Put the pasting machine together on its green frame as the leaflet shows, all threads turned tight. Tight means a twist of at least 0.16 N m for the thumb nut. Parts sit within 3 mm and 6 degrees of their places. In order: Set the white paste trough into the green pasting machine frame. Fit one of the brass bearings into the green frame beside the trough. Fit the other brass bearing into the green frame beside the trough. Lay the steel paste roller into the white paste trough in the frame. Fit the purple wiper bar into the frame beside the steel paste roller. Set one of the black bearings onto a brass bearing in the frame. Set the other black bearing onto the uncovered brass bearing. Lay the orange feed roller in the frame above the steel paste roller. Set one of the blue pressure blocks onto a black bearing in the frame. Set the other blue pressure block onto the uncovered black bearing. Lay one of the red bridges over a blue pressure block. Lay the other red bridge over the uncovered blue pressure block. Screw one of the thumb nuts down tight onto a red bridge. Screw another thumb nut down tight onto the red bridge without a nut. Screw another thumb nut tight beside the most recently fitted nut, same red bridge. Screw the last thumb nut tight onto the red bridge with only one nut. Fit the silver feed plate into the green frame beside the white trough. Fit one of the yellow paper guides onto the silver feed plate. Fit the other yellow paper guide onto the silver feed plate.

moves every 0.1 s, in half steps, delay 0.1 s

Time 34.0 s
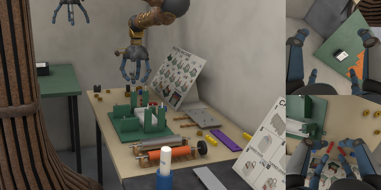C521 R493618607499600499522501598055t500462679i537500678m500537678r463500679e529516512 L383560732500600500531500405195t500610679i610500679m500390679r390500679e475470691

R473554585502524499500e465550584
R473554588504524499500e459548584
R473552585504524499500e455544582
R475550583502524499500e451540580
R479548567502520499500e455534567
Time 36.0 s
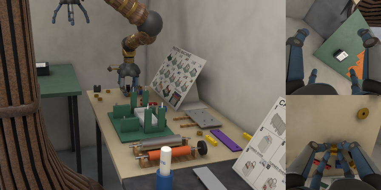C521 R483649640500600501553499585033t500475680i528502680m502527680r474498680e508539546 L383559732500600500531500405195t500610679i610500679m500390679r390500679e476470691

R499498498r512503494
Ri487495493m497489494
Rm497489495r511505495
Ri488494494
R499496498
R499482498e507488508
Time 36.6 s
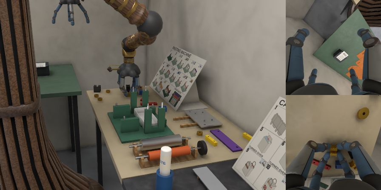C521 R483649640500600501553499585031t500475679i526502678m502525678r475498678e508539546 L383559732500600500531500405195t500610679i610500679m500390679r390500679e476470691

R500466494i488493494m496489495r511506495
R506458476500498500500
R510454454
R517446434500498500500i488492494m495489495e539474442
R521442418e543468430
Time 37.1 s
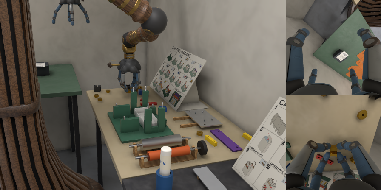C521 R484640636500600501552499585031t500475679i527502678m502525678r475498678e513535540 L383560732500600499531500405195t500610679i610500679m500390679r390500679e476470691

R521440412498498501500e539468423
R521442412498496501500i488491494m494489495r511507495e535466421
R523442414497496500500
R523442414497496500500
R521440415e524458418
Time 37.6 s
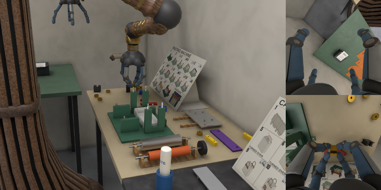C521 R491624613501600502549498587031t500475679i527502678m502526678r475499678e524526517 L383559732500600500531500405195t500610679i610500679m500390679r390500679e475470691

R520444416498498501500e519456422
R519454428e514460434
R515464441498498501500m492490495r510508494
R512474453
R510480460497498500500
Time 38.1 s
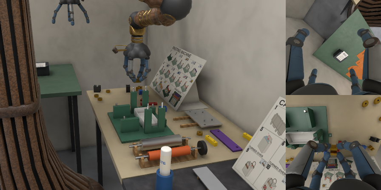C521 R496611593500600502547498588031t500475679i526502678m502525678r476499678e528516495 L383559732500600500531500405195t500610679i610500679m500390679r390500679e475470691

R509482465
R508486466
R508490461500498500500
R508496461t501509495m491490495r510509495
R508516466
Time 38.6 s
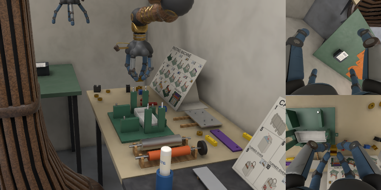C521 R499606583501600501546499589031t500475679i526502678m502525678r475499678e528511485 L383560732500600500531500405195t500610679i610500679m500390679r390500679e475470691

R504534475e494506484
R501542486
R500538494
R499522498
R499506498500500500500
